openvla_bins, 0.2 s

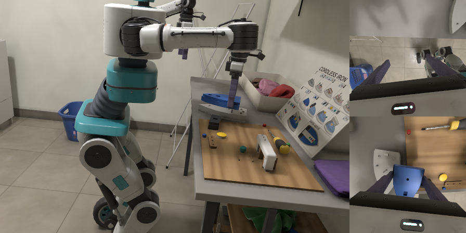R 237 -67 1203, -9 93 36, -25 33 -91, 100. L 41 -325 1514, -10 93 36, 13 37 -92, 128. Base. Camera 451, 10 -93 -36

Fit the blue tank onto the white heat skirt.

128 128 128 128 128 128 180 128 128 128 128 128 128 255 128 128 128
